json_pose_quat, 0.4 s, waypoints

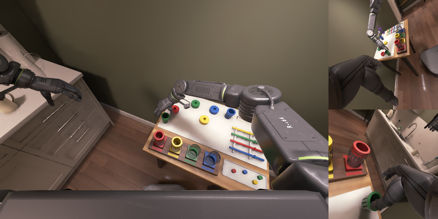R 505 1 963, -1 0 -100, -27 96 0, 67, tips 12 -1 104, 20 79 105, 5 79 105, -8 34 55, -18 33 50. L 437 392 1168, 0 1 -100, -26 97 1, 81, tips 13 10 103, 18 -89 104, 3 -90 105, -11 -90 102, -24 -88 86. Base. Head 0 55. Camera 127 2 1560, 57 0 -82, 0 -100 0
{"right": {"position": [0.505, 0.001, 0.963], "rotation": [0.003, 0.136, -0.991, 0.000], "gripper": 0.067, "thumb": [0.012, -0.001, 0.104], "index": [0.020, 0.079, 0.105], "middle": [0.005, 0.079, 0.105], "ring": [-0.008, 0.034, 0.055], "little": [-0.018, 0.033, 0.050]}, "left": {"position": [0.437, 0.392, 1.168], "rotation": [0.002, -0.132, 0.991, 0.004], "gripper": 0.081, "thumb": [0.013, 0.010, 0.103], "index": [0.018, -0.089, 0.104], "middle": [0.003, -0.090, 0.105], "ring": [-0.011, -0.090, 0.102], "little": [-0.024, -0.088, 0.086]}, "base": [0.000, 0.000, 0.000], "head": [0.000, 0.960]}

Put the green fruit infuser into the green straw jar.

{"right": {"position": [0.530, -0.005, 0.937], "rotation": [0.000, 0.135, -0.991, 0.001], "little": [-0.017, 0.033, 0.049]}}
